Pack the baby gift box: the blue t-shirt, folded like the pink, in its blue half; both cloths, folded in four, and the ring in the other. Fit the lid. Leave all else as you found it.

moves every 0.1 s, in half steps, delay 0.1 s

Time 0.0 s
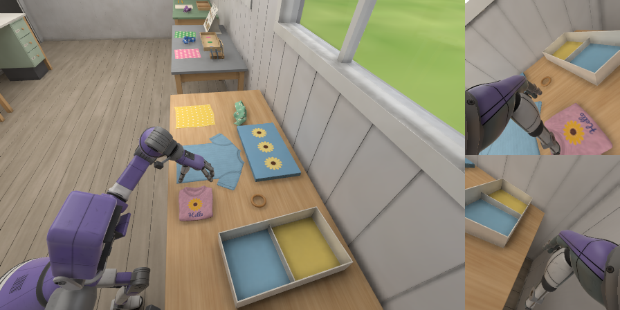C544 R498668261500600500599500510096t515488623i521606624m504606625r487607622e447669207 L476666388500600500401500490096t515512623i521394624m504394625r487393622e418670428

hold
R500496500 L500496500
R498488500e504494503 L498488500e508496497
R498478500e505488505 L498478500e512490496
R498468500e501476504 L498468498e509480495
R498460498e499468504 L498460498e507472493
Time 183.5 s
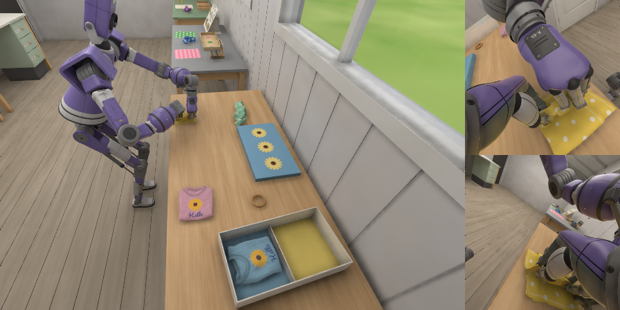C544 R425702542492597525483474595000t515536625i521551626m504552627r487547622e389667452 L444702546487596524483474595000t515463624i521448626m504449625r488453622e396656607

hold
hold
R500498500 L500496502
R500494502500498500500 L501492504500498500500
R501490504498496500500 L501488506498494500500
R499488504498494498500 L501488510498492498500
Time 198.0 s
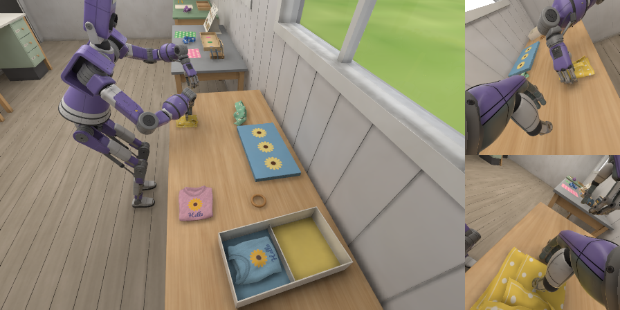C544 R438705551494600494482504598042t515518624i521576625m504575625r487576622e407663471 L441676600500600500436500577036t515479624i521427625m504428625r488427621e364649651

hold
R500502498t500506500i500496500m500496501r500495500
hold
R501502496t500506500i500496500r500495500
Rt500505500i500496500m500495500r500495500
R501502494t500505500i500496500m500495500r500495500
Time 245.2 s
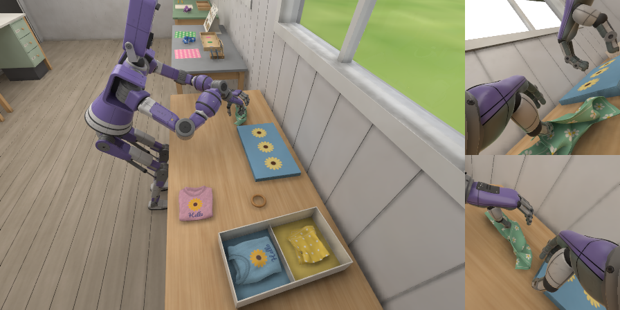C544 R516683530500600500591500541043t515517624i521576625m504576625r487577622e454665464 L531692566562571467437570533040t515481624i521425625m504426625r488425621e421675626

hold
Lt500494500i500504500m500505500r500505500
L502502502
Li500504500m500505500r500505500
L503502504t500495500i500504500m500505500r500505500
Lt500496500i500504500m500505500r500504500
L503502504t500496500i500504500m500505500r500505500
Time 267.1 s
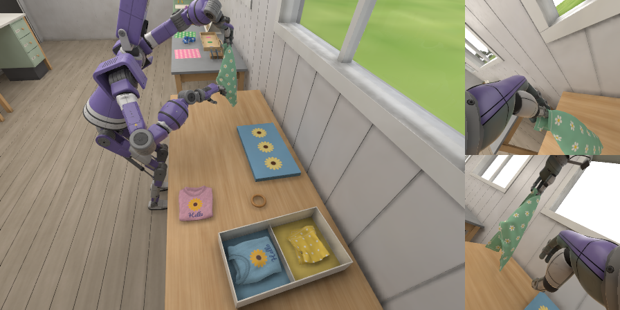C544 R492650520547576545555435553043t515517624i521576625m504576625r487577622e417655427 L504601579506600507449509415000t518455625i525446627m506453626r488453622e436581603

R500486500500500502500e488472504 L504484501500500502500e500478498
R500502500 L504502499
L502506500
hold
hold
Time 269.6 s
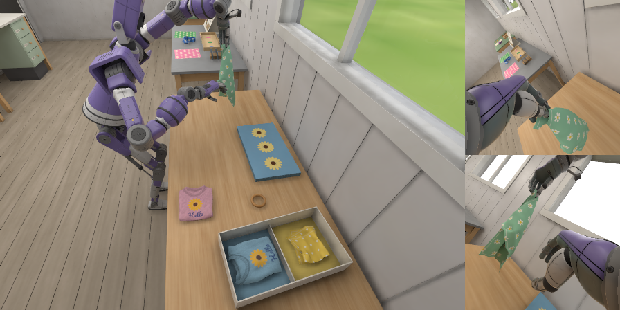C544 R492648520546577545555436553043t515517624i521576625m504576625r487577622e415649427 L500603576502599486502486401000t518455625i525445627m506453626r488453622e434569590

L496502499494484501500e498496488
L498502500
hold
hold
hold
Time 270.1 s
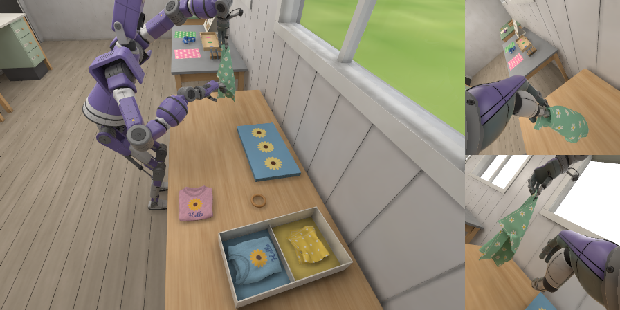C544 R492648520546577545555436553043t515517624i521576625m504576625r487577622e415650427 L499603575503599483512483402000t518454625i525445627m505453626r488453622e434568588

L500500500
hold
hold
hold
hold
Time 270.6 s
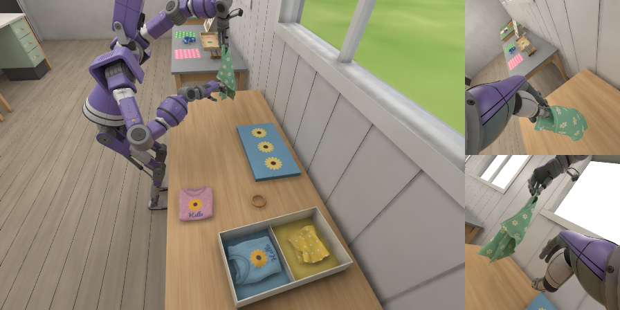C544 R492648520546577545555436553043t515517624i521576625m504576625r487577622e415650427 L499603575503599483511483402000t518454625i525445627m505453626r488453622e434568588

hold
hold
hold
hold
hold
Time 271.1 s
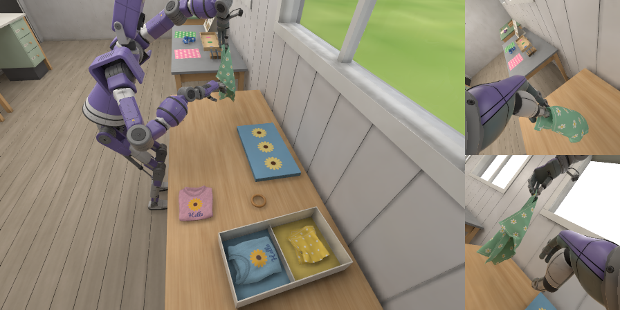C544 R492648520546577545555436553043t515517624i521576625m504576625r487577622e415650427 L499603575503599483511483402000t518454625i525445627m505453626r488453622e434568588

hold
hold
hold
hold
hold
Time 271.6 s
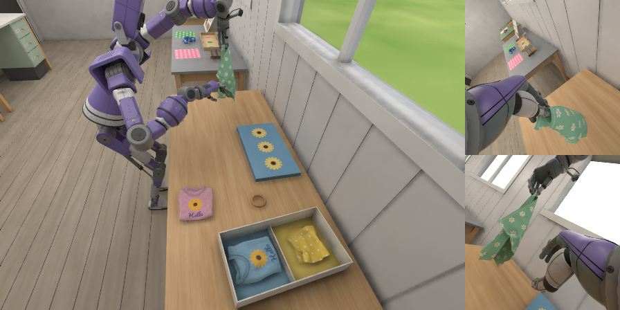C544 R492648520546577545555436553043t515517624i521576625m504576625r487577622e415650427 L499603575503599483511483402000t518454625i525445627m505453626r488453622e434568588

hold
hold
hold
hold
hold
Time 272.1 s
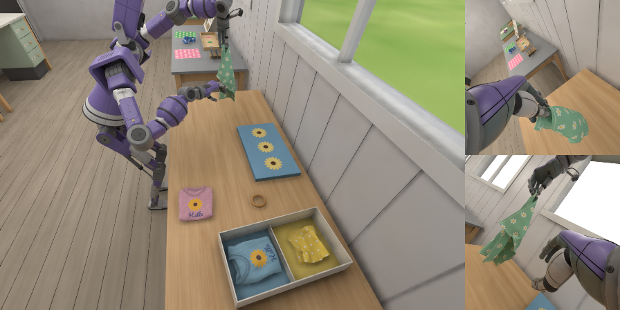C544 R492648520546577545555436553043t515517624i521576625m504576625r487577622e415650427 L499603575503599483511483402000t518454625i525445627m505453626r488453622e434568588

hold
hold
hold
hold
hold
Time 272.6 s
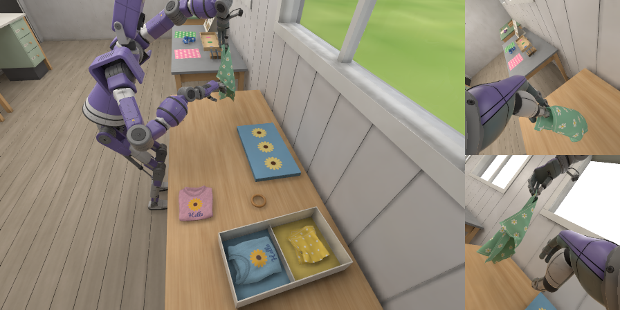C544 R492648520546577545555436553043t515517624i521576625m504576625r487577622e415650427 L499603575503599483511483402000t518454625i525445627m505453626r488453622e434568588

hold
hold
hold
hold
hold
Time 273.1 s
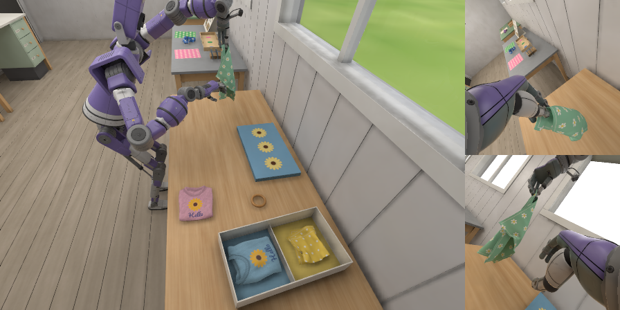C544 R492648520546577545555436553043t515517624i521576625m504576625r487577622e415650427 L499603575503599483511483402000t518454625i525445627m505453626r488453622e434568588

hold
hold
hold
hold
hold
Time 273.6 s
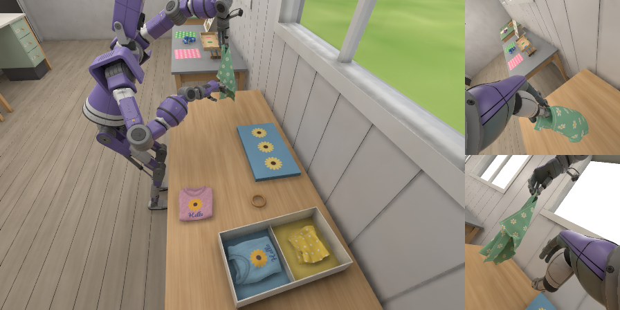C544 R492648520546577545555436553043t515517624i521576625m504576625r487577622e415650427 L499603575503599483511483402000t518454625i525445627m505453626r488453622e434568588

hold
hold
hold
hold
hold
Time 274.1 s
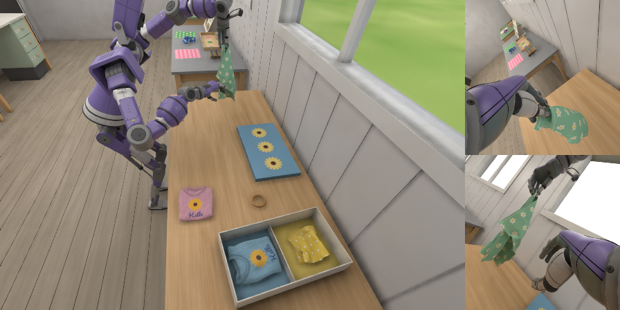C544 R492648520546577545555436553043t515517624i521576625m504576625r487577622e415650427 L499603575503599483511483402000t518454625i525445627m505453626r488453622e434568588

hold
hold
hold
hold
hold
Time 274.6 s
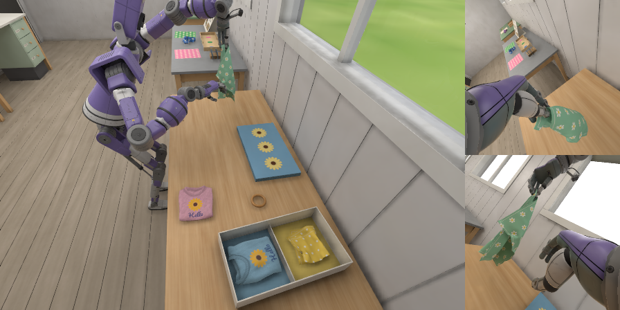C544 R492648520546577545555436553043t515517624i521576625m504576625r487577622e415650427 L499603575503599483511483402000t518454625i525445627m505453626r488453622e434568588

hold
hold
hold
hold
hold
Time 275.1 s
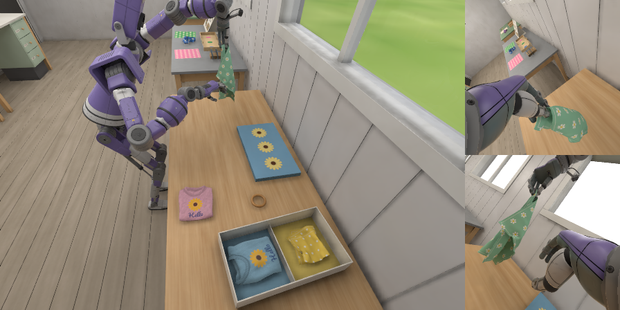C544 R492648520546577545555436553043t515517624i521576625m504576625r487577622e415650427 L499603575503599483511483402000t518454625i525445627m505453626r488453622e434568588

hold
hold
hold
hold
hold
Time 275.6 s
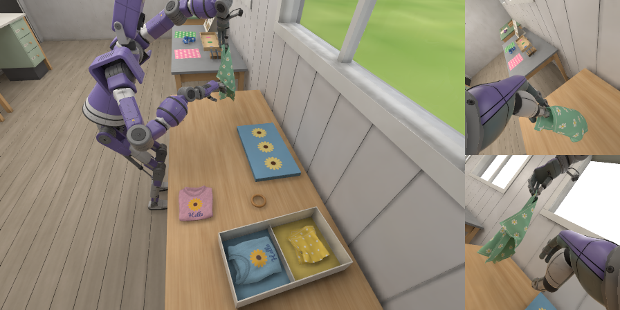C544 R492648520546577545555436553043t515517624i521576625m504576625r487577622e415650427 L499603575503599483511483402000t518454625i525445627m505453626r488453622e434568588

hold
hold
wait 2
L500500500500502500500
L500500500500504500500
L500500500500508500500
